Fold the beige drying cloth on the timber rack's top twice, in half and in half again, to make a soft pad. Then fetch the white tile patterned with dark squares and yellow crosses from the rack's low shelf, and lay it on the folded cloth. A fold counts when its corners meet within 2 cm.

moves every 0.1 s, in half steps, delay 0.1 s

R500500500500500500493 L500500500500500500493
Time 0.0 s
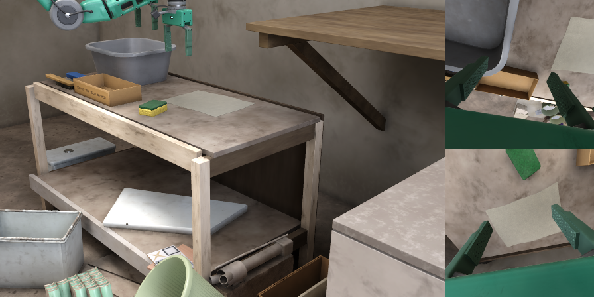C521 R458579698500600500432500573104e373542665 L420568771500600500568500427104e329530758

R507502497500490500500 L506504486500508500500
R520506490500476500479 L518508463500522500479
R532512484500458500500 L531516439500536500500
R542520477500446500472 L542526420500546500466
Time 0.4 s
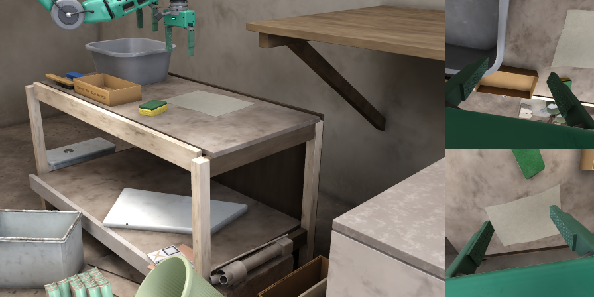C521 R461581696500600500421500561090e375541666 L423570764500600500557500418098e332530757

R546530476500438500500 L544538410500554500500
R546534476500436500475 L544546410500556500466
R542540477500432500500 L543554413500558500500
R542546477502432499478 L540558417499560498469
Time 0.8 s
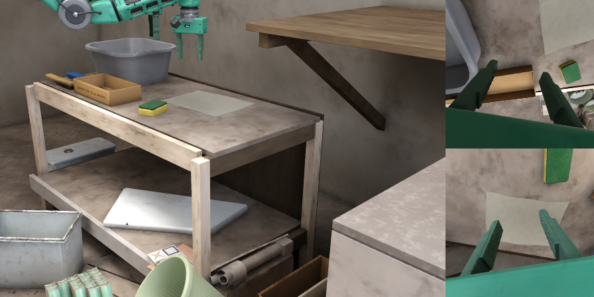C521 R470588691499600500402499520056e381542668 L432579746499600501521501402063e340532752

R541552478502432499500 L537564420499560498500
R537552480499434498485 L535568425499558498482
R535558481499434498500e521498503 L536576432499558498500
R534562484499434498500e521500503 L532582438500558500500e518506487
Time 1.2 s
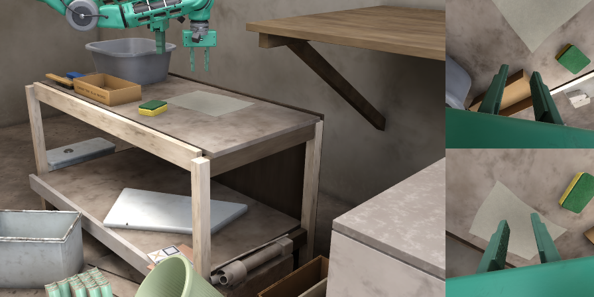C521 R477597687500600500403500478036e385543669 L439591732500600500483500401036e345534747

R529566486502436499500 L528588442500558500500
R524570486502438499500 L525592450500556500500
R521564488499444498500 L519586462499548498500
R514554493499456498500 L514572473499538498500
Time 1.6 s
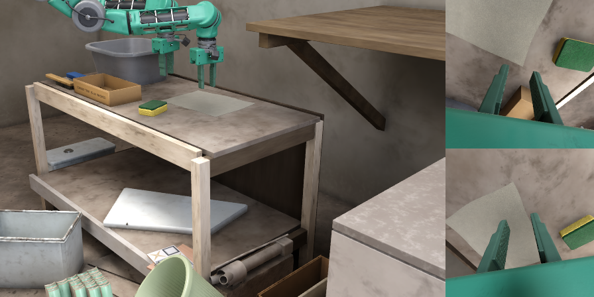C521 R484613684500600500425500433036e391544669 L445611720499600501443500418036e354535741

R505536497500472500500 L506546486499524498500
R502516499 L505520496
hold
hold
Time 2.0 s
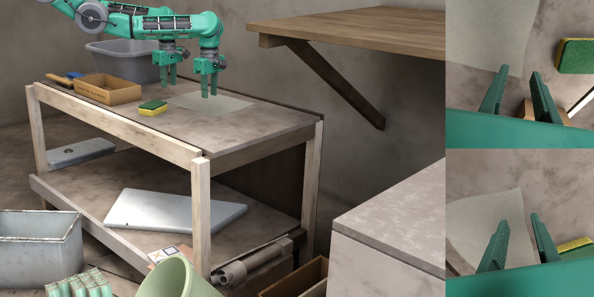C521 R485617684500600500434500425036e392545669 L446617718500600500434500425036e356535740

hold
hold
L498500501
R498500501 B500499500
R496500502 L496500502 B500498500
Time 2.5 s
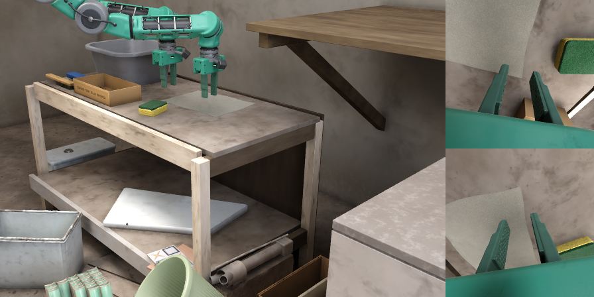C521 R485617684500600500434500425036e392545669 L446617718500600500434500425036e356535740

R496500502 L496498502 B500498500
R497500504 L497500504 B501497500
R494500505e498498501 L495500507e493512503 B501496500
R494500505 L495500507 B501496500
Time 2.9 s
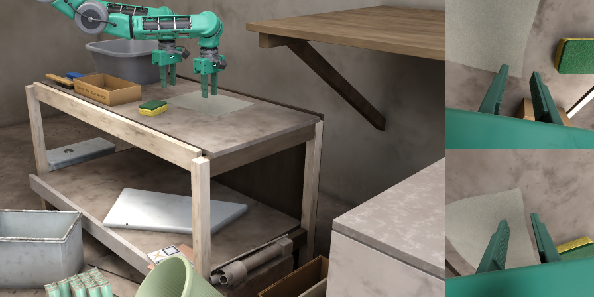C521 R485617684500600500434500425036e392545669 L446617718500600500434500425036e355536740

R494498505 L494500505 B500496500
R490500507 L490500507 B500495500
R488500508 L488502508 B501494500
R488500508 L490500507 B501493500
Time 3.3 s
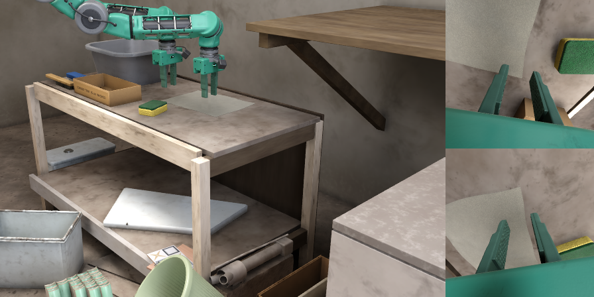C521 R485617684500600500434500425036e392545667 L445617718500600500434500425036e355538739

R490500511 L491498509 B501493500
R489500510 L487500511 B501492500
R485502511 L485502511 B501492500
R485500511 L485500511 B502491500
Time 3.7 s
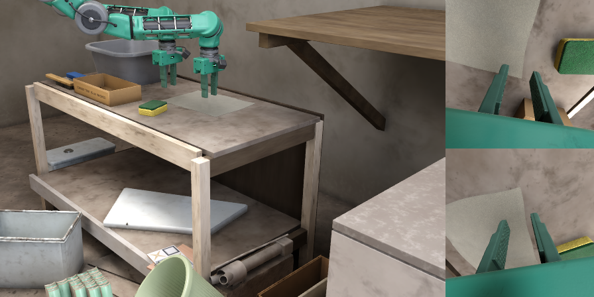C521 R485617684500600500434500425036e393545665 L446617718500600500434500425036e354540738

R485500511 L484500512 B502491500
R486500513 L485500514 B501490500
R483500515 L484500512 B501489500
R482500513 L481500511 B502489500
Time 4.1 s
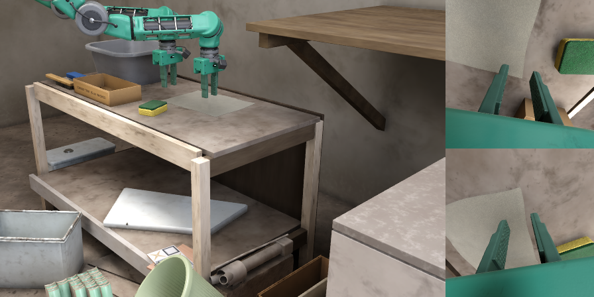C521 R485617684500600500434500425036e394545662 L446617718500600500434501425036e354543737

R482500513 L483500515 B502489500
R482498518 L482500518 B502488501
R479500517 L479500517 B502488501
R479500517 L479500517 B502487500
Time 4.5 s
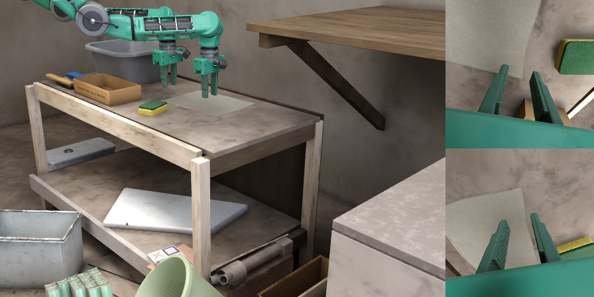C521 R485617684500600500434500425036e395546658 L446617718500600500434500424036e353545736

R477500518 L480500518 B501487500
R477500518 L477502518 B502486500
R477500518 L475502517 B502486500
R478500519 L476500520 B502486500
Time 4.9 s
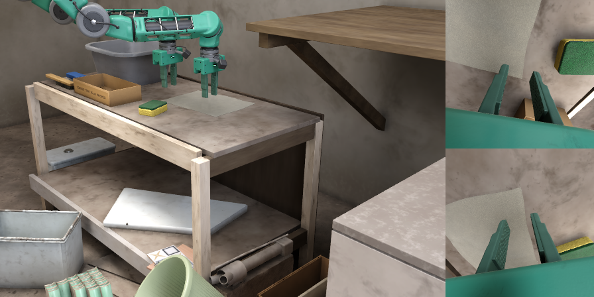C521 R485617684500600500434500425036e396546654 L446617718501600500434500424036e353547734

R478500519 L478498519 B502486500
R474502519 L475502521 B502485500
R474500519 L476500518 B502485500
R476500518 L476500518 B502485500
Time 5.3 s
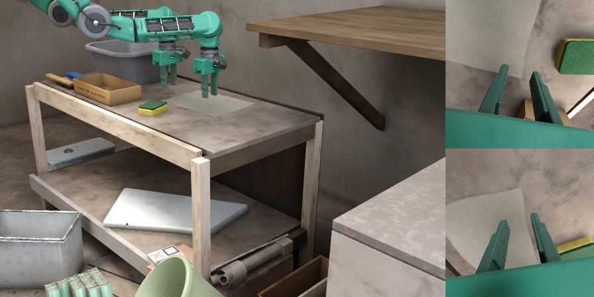C521 R485617684500600500434500425036e398546648 L446617718500600500435500424036e352549731

R475500521 L475500521 B503484500
R474500524 L473500522 B503483500
R475500521 L475500521 B502483500
R474500519 L475500521 B502484500
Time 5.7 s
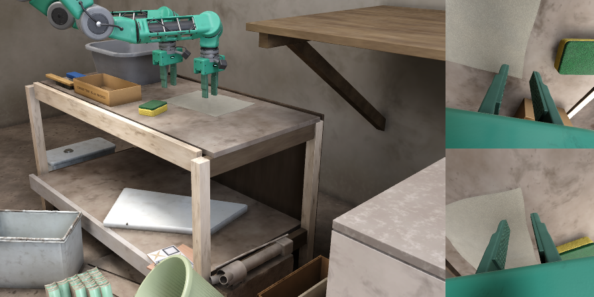C521 R486617684500600500434500425036e401546641 L447617718501600500435501424036e352551728

R470502521 L470502521 B502484500
R470500525 L470502525 B503483500
R472500525 L474500524 B503483501
R475498521 L475500521 B502482501
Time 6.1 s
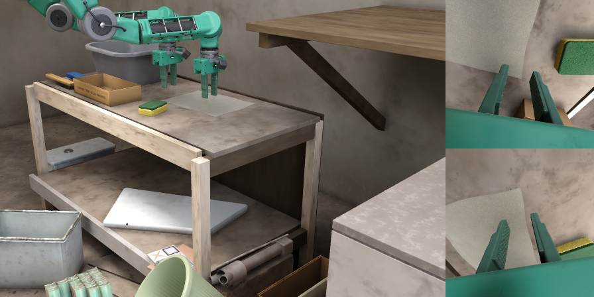C521 R485617684500600500434500425036e404545637 L446617718500600500434500424036e352552726

R472500520 L472500520 B502483500
R470500521e493492490 L468500522 B503483500
R472500525e497490495 L472500525e473510504 B503483500
R473500526e496492491 L473500526 B502482500
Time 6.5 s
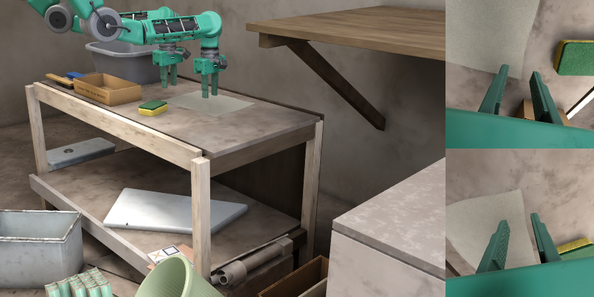C521 R485617683500600500434500425036e410544628 L446617717500600500435500424036e352553721

R472502520e495500489 L473502522 B502482500
R472498520 L469500519 B503483500
R471502523500500500500 L471500523 B503483500
R473500526 L473498526 B502483500
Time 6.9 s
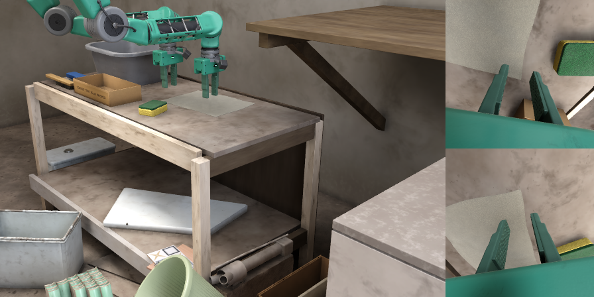C521 R486617683500600500434500425036e415544621 L446617717500600500435500424036e352554717

R473500522 L473500522 B502483500
R470500521 L469502519 B502483500
R471500523 L473500522 B503483500
R474500524 L474500524 B503483500
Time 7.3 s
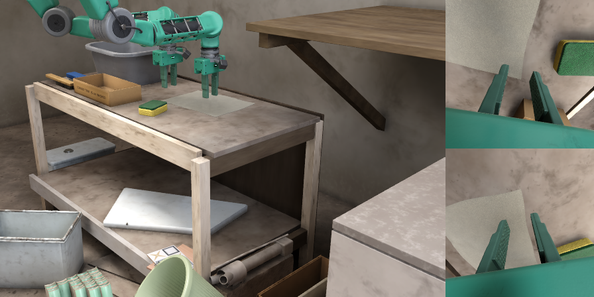C521 R485617683500600500434500425036e421544615 L446617717500600500435500424036e352554712

R475500521 L475500523 B502484500
R475500521 L474500519 B502484501
R472500520 L472500520 B502484501
R475498521 L475500521 B502484500
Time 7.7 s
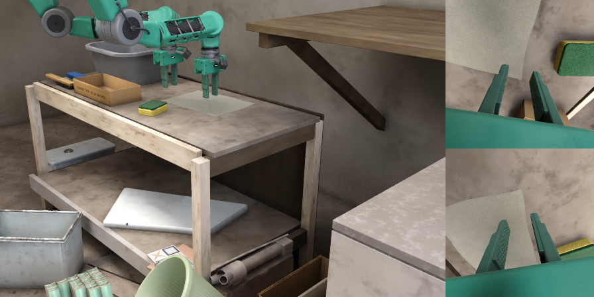C521 R486617683500600500435500424036e428545609 L446617717500600500435500424036e352554707

R475500521 L476500520 B503485500
R474502519 L474502519 B503485500
R476500520 L475500521 B502485500
R476500518 L476500520 B502485500
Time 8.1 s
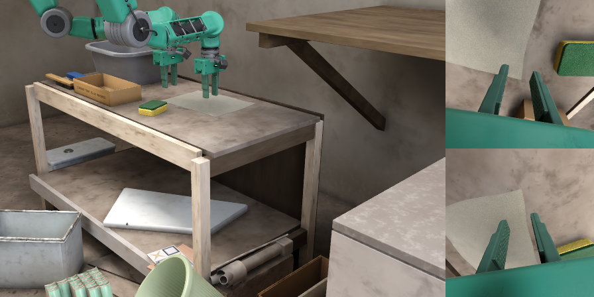C521 R486617683500600500434500424036e434545605 L447617717500600500435500424036e353553702

R477500518 L477500518 B502486500
R477500518 L477500518 B502486500
R478500519 L476500520 B502487500
R479500517 L477500518 B502487500
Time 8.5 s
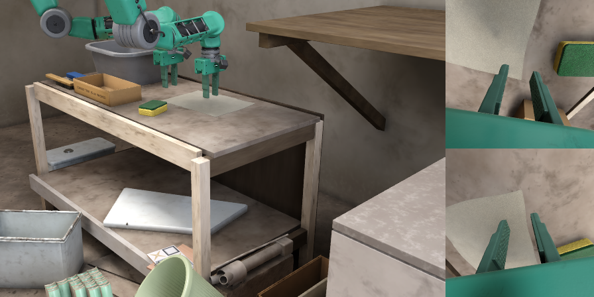C521 R486617683500600500434500424036e440546601 L447617717500600500435500424036e354553696

R479500517 L479500517 B502487500
R481500516 L481500516 B501488500
R481500516 L481500516 B501489500
R478500515 L480500514 B502489500
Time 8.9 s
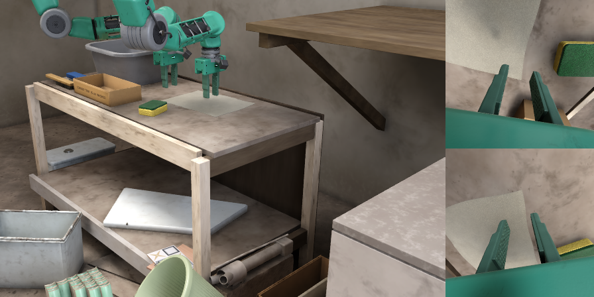C521 R486617683500600500434500424036e445546598 L447617717501600500435500424036e355552693

R481500516 L482500513 B502489500
R486500513 L486500513 B502490500
R485500511 L484500512 B501490500
R484500512 L482500513 B501491500
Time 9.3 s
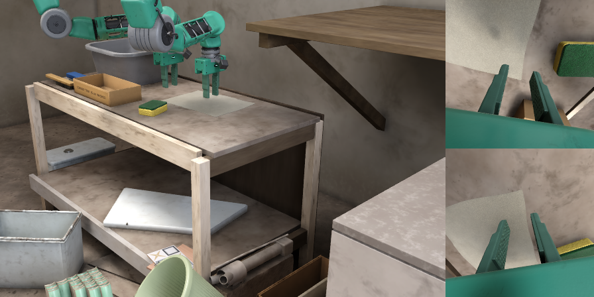C521 R486617683500600500434500424036e451547596 L447617717500600500435500424036e357552687

R485500511 L485502510 B501491501
R487500511 L487500511 B501492501
R487500511 L490500511 B501493500
R486500509 L489500510 B501493499
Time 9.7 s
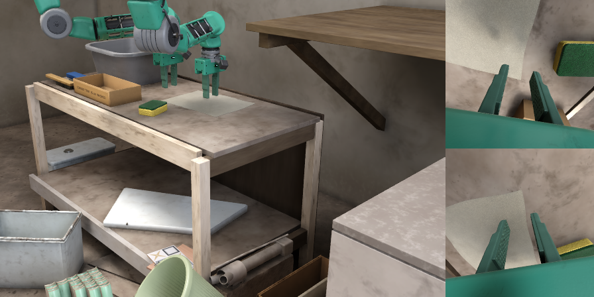C521 R486617683500600500435500424036e454547594 L447617717500600500435501424036e358551683

R489500510 L488500508 B501493500
R493500508 L490500507 B501494500
R492500506 L492500506 B501495500
R490500507 L493500508 B501496500
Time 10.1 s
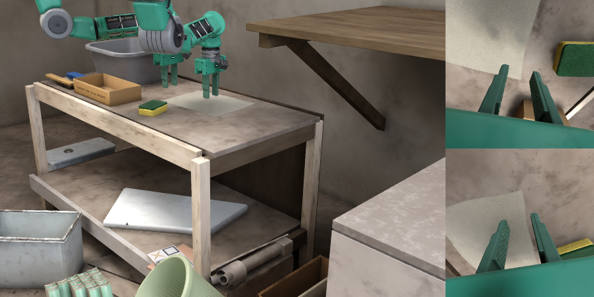C521 R486617683500600500434500424036e457547593 L447617717500600500435500424036e359551681

R494498505 L494500505 B501496500
R495500504 L495500504 B500497500
R497500504 L495500504 B500497500
hold
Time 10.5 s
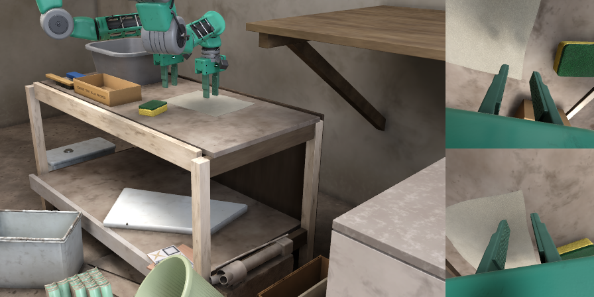C521 R486617683500600500435500424036e458548593 L447617717500600500435500424036e360551679

R497500504 L496500502 B500499500
hold
hold
R499500498
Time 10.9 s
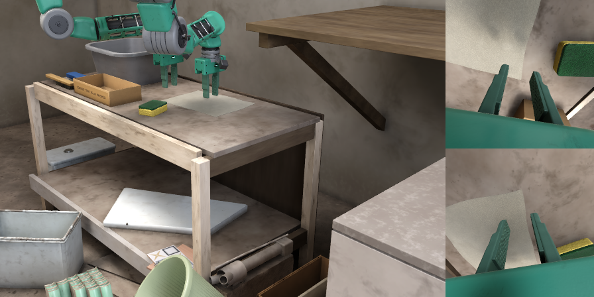C521 R486617683500600500435500424036e459548593 L447617717500600500435500424036e360551679

hold
hold
R495526503500502500500 L496526502500502500500
R487552506 L493552503500504500500
R485568505500502500500 L490568503
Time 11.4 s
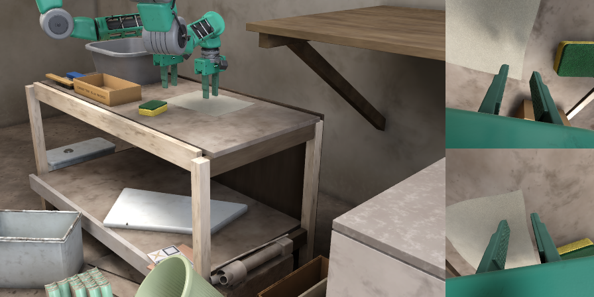C521 R485621683500600500434500425036e459549593 L446621717500600500434500425036e360552679

R489566505 L495568503500502500500
R496556502500502500500 L496556502
R500540500500502500493 L501538502500500500494
R500522500 L500522500
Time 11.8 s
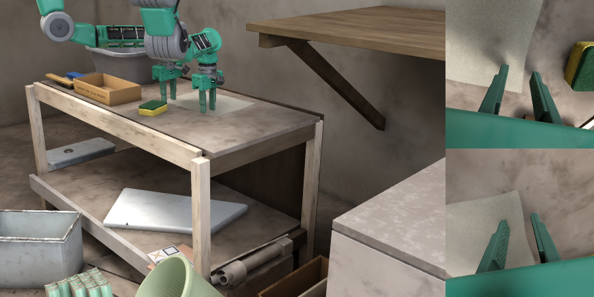C521 R483633684500600499433500426036e460552595 L445633717500600500433500426036e361554679

R498516496500500500487 L499514498500500500487
R499518498 L497516499
R498516496499500503487 L496514500498500501489
R497516495 L495514498
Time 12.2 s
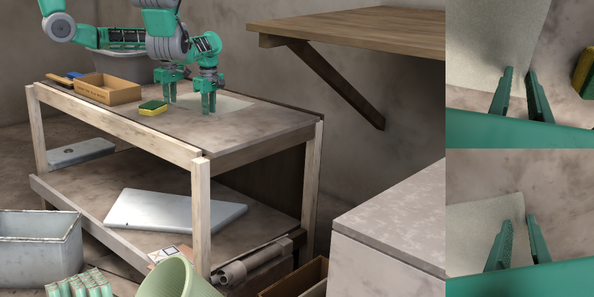C521 R485634686501600501433502426019e460552595 L447634719501600501433501426019e361554679

R499514494496500502492 L496514500497500504493
R500516496 L496514500
R500514496 L496514500499500503495
R501516497498500501495 L498514501
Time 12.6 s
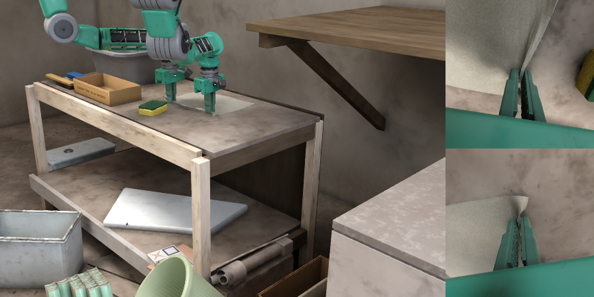C521 R485635687501600501433501426007e460552597 L448635720501600501433501426007e363555679

R504518500 L499516503
R504518500 L500516504
R506518499 L500518504
L499518503
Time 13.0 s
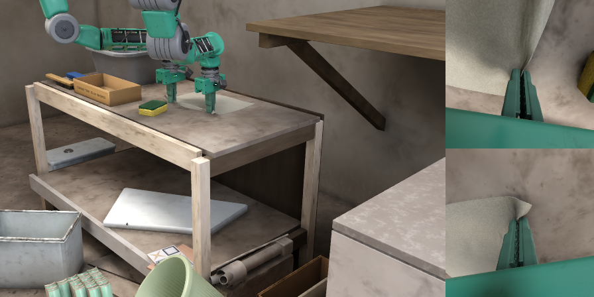C521 R486635688501600501433501426002e460552598 L448635721501600501433501426004e364555680

L498518501498500501490
R501518493
L495518498
hold
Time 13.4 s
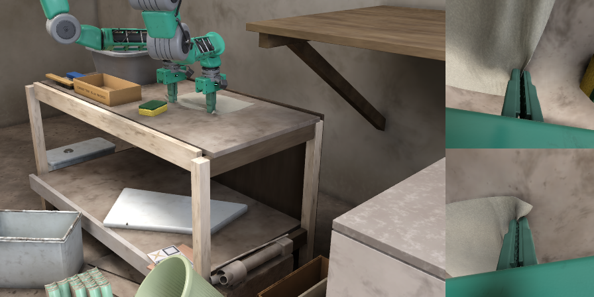C521 R486635688501600501433501426002e461553599 L449635721501600500433501426004e365555680

hold
hold
hold
R504492498 L499490503
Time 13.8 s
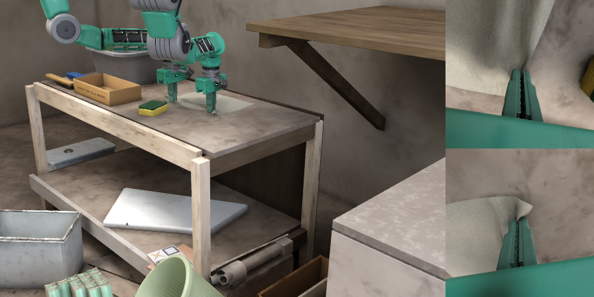C521 R486635688501600501433501426002e461553599 L449635721501600500433501426003e365555680

R510466506 L506464508
R521438525 L521438521
R532428538 L532430534
R546438554 L546438549
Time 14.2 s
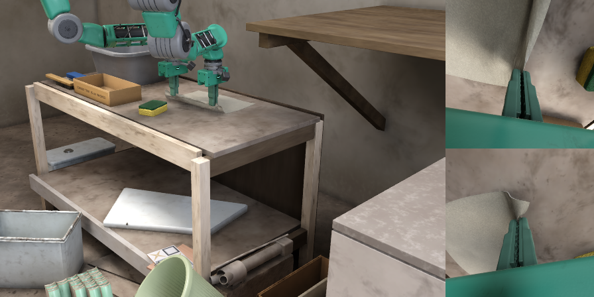C521 R490625692500600500433501426002e462551602 L452625725501600500433500426003e368555681

R557456564 L553456559
R565486571 L559484567
R565512571 L558514565
R555532560 L549532556
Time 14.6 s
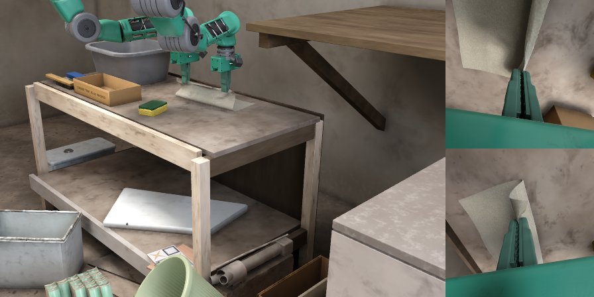C521 R503621706500600500433500426002e468550619 L464621738500600499433500426003e383555689

R546538549 L540540545
R533544535e524490546 L530544534
R524542526 L523542525
R513528514 L513526514
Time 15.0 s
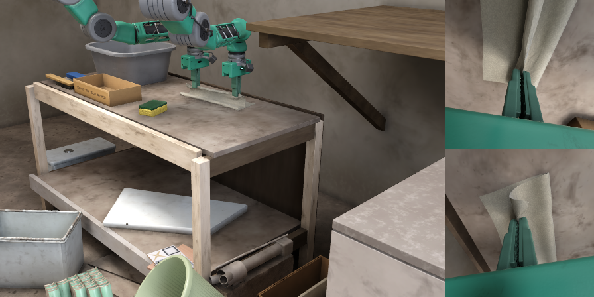C521 R510629715500600500433500426002e473548629 L471629746500600500433500426003e392556695

hold
hold
hold
hold
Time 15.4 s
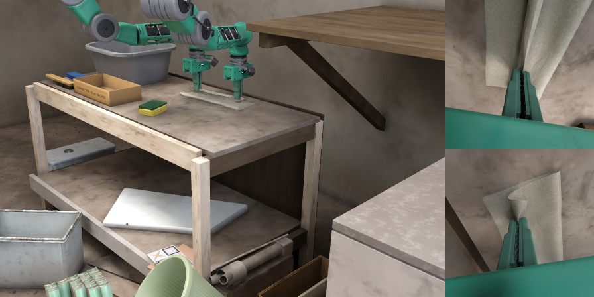C521 R511630715500600500433500426002e474548630 L471630746500600500433500426003e392556695

R508502507 L500502500
R512504512500500500511 L500504500500500500511
R510500511 L500502500
R503496505500500500525 L500496500500500500525
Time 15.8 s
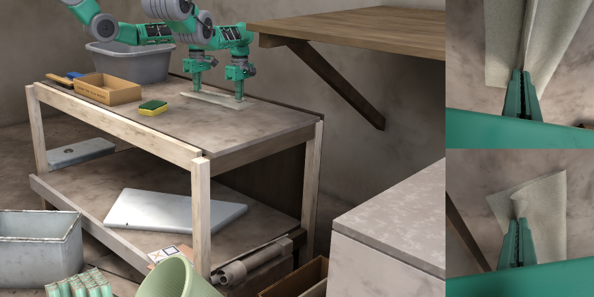C521 R512630717500600500433500426002e475548632 L471631746500600500433500426003e392556695

R499494498 L499494498
R499494498500500500537 L499494498500500500536
R500492500 L500492500
R501488502 L501486502500500500524
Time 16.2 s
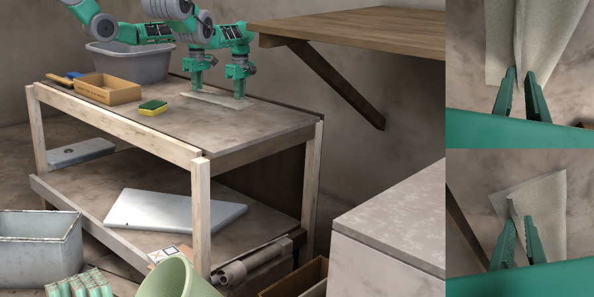C521 R512629717500600500433500426026e475547632 L471629746500600500433500426027e392556695

R500470500 L501470502
R499452498 L500454500500498500500
R499436494 L496460502500482500500
R499432489 L494478505501464502500
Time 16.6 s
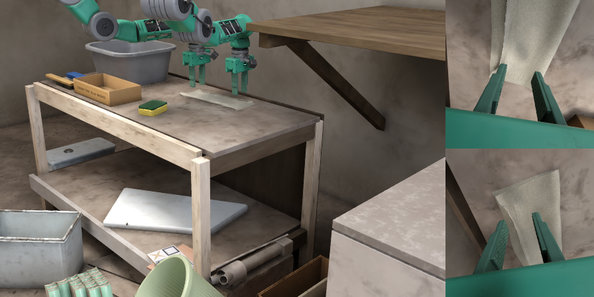C521 R512620716500600500433501426041e474546630 L471622746501600500437501422042e391555695

R497446484 L490496507498446501500
R497466479 L489502510498434501500
R496482478 L487502511500428500500
R496488478 L487502511500426500500
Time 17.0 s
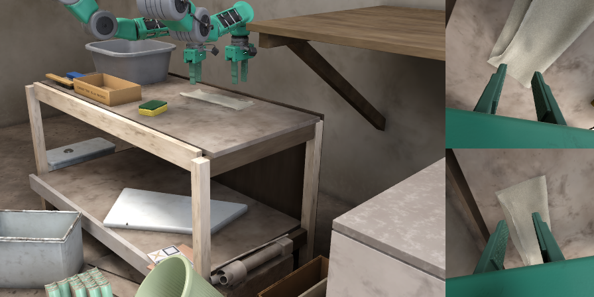C521 R512612712500600501433501426041e472545626 L469621748500600500476500403042e391554695

R496490478 L488504508500424500500
R497494479 L489502510500426500500
R497496479 L489504510500426500500
R496498478 L487502511500426500500
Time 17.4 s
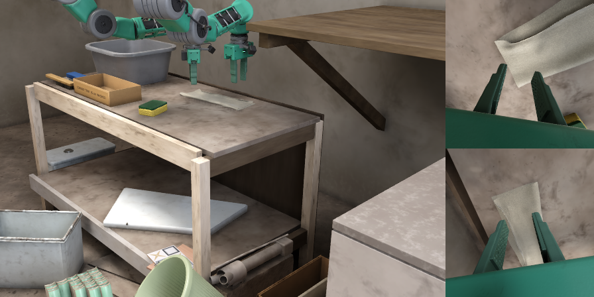C521 R511610709500600500433501426041e471546623 L467622750500600500522500403042e390553695

R496498478 L489504510501428502500
R495498480 L488504508501432502500
R497500484 L491502509500446500500
R498500487 L492502506500460500500
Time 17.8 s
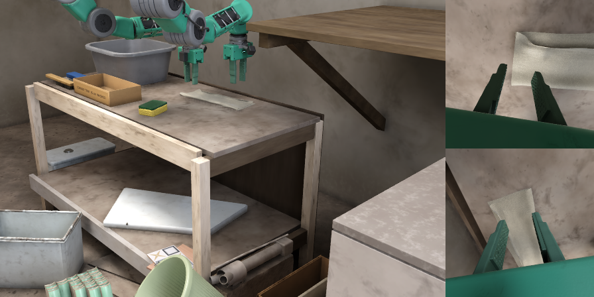C521 R510610704500600500433500426041e469546618 L464622752500600500569500428042e389552695

R499500494 L497502504500478500500
hold
hold
L500500500
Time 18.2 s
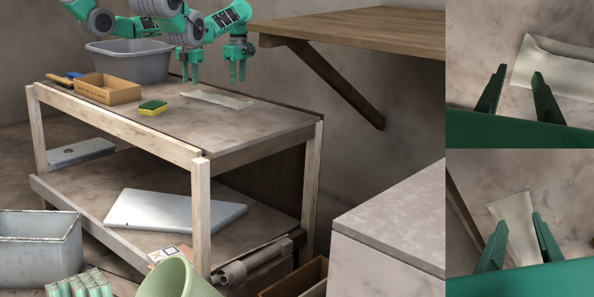C521 R510610703500600500433500426041e469546618 L464623752500600500576500435042e389552695

hold
R489492490 L500516500498502496500
R468480471 L503542501494504492500
R445466451 L501558502491504491500
R431460435 L500552500
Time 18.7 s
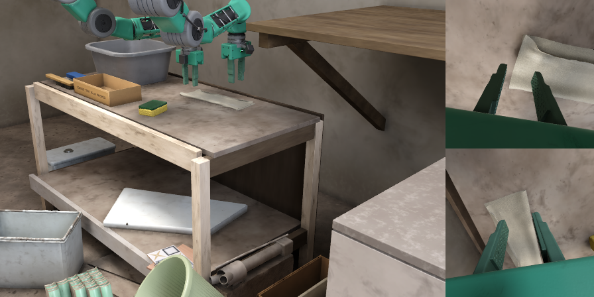C521 R506607699500600501433501426041e465546611 L464628753503600497575496434042e390553695

R428452433e465482423 L500534500498502496491e501506502
R427450431 L502518499e499512498
R433444430e475488425 L503514496500500500484
R448440428e478502431 L505514493e500508500
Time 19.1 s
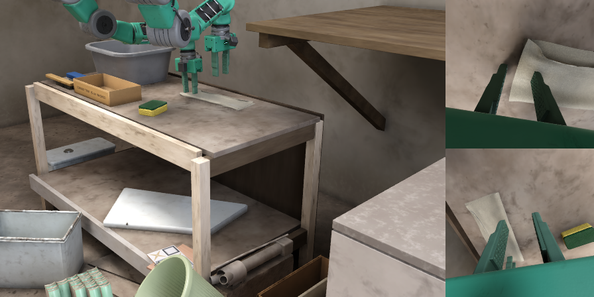C521 R491597685501600501433501426041e459544594 L464633753505600496574493433040e390555696

R474436424e479504437 L509516491499500498477e500500500
R509446412 L514516487
R537458402 L512514483496502497479
R553466402 L510512484
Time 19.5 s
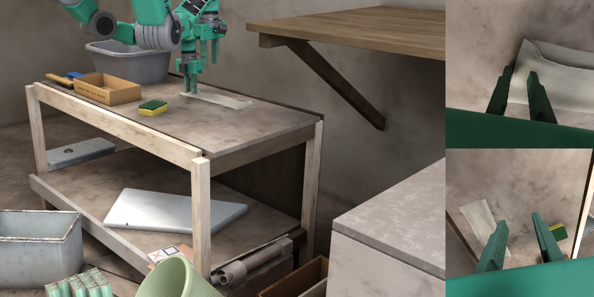C521 R488585669501600501433501426041e452542581 L466634752505600496574494433017e391555696

R556472404 L504510489499500498494
R561478409498500501500 L503510492
R564482407 L506510488
R570484406 L507512488
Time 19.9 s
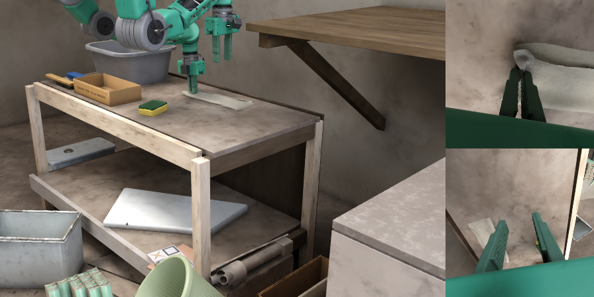C521 R499579650500600501433501426041e441543579 L467635751506600496574493433007e391555696

R558490426 L505512487
R530496461
R509500487 L498512492499500503500
L497512493
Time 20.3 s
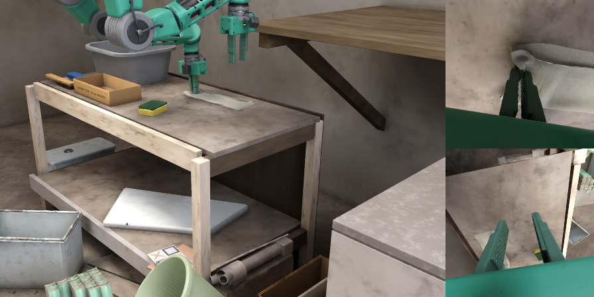C521 R508577638500600501433500426041e437543583 L468635750506600496574493433007e391555696

hold
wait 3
R503498496
hold
hold
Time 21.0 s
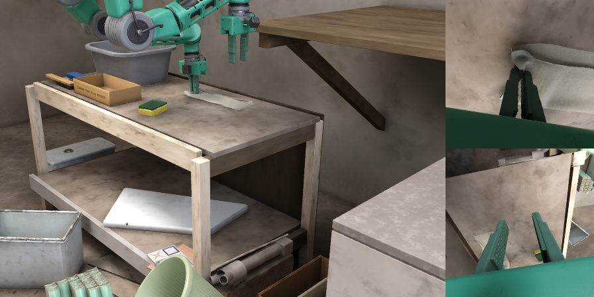C521 R508577638500600500433500426041e437543583 L469635750505600496574493433007e391555696

hold
R518500478 L504482489e499486498
R537498456e493506528 L513452485
R551496440e498512541 L527428483
